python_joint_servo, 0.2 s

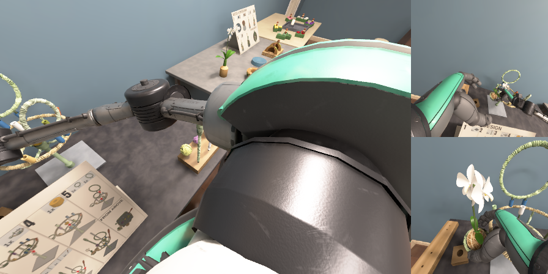R joints 74 5 -86 60 32 -35 99, 648 153 229, 17 62 -76, 98 -14 10, 69, tips 15 4 125, 24 89 126, 7 89 126, -10 39 64, -22 39 58. L joints 9 43 47 118 85 -90 47, 408 382 484, 29 -80 -53, -94 -34 0, 76, tips 15 -1 124, 24 -92 125, 6 -93 125, -10 -40 66, -21 -39 60. Torso joints 305. Base. Head -55 50. Camera 72 -63 634, 32 -53 -79, -82 -57 5
right.servo_j([1.299, 0.088, -1.507, 1.053, 0.566, -0.614, 1.735])
right.gripper.move(0.069)
right.move_thumb(0.015, 0.004, 0.125)
right.move_index(0.024, 0.089, 0.126)
right.move_middle(0.007, 0.089, 0.126)
right.move_ring(-0.010, 0.039, 0.064)
right.move_little(-0.022, 0.039, 0.058)
left.servo_j([0.165, 0.745, 0.819, 2.068, 1.487, -1.574, 0.826])
left.gripper.move(0.076)
left.move_thumb(0.015, -0.001, 0.124)
left.move_index(0.024, -0.092, 0.125)
left.move_middle(0.006, -0.093, 0.125)
left.move_ring(-0.010, -0.040, 0.066)
left.move_little(-0.021, -0.039, 0.060)
torso.move(0.305)
base.move(0.000, 0.000, 0.000)
head.move(-0.962, 0.872)

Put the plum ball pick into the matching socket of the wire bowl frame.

right.servo_j([1.300, 0.090, -1.507, 1.055, 0.566, -0.615, 1.734])
right.move_thumb(0.015, 0.005, 0.125)
right.move_middle(0.006, 0.088, 0.126)
right.move_ring(-0.010, 0.039, 0.066)
right.move_little(-0.021, 0.039, 0.060)
